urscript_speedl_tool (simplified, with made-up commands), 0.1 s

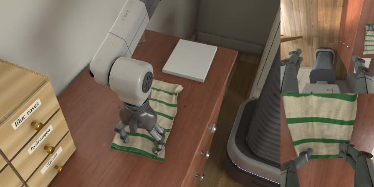R -23 615 419, 4 100 -1, 96 -4 -29, 69, tips 0 -47 145, 12 39 147, -12 39 147. L 399 276 345, 0 100 0, -89 0 45, 126, tips 0 75 145, 12 -74 147, -12 -74 147. Camera 634, -3 71 70, 100 4 0

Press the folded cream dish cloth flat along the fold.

right: speedl(in_tool([-0.003, 0.013, 0.001, 0.00, 0.00, 0.00]), a=5)
right: rq_move(95)
right: set_thumb([0.000, -0.010, -0.005])
right: set_index([0.000, 0.012, 0.000])
right: set_middle([0.000, 0.012, 0.000])
left: speedl(in_tool([0.000, 0.000, 0.000, 0.00, 0.00, 0.00]), a=5)
left: rq_move(0)
left: set_thumb([0.000, 0.000, 0.000])
left: set_index([0.000, 0.000, 0.000])
left: set_middle([0.000, 0.000, 0.000])
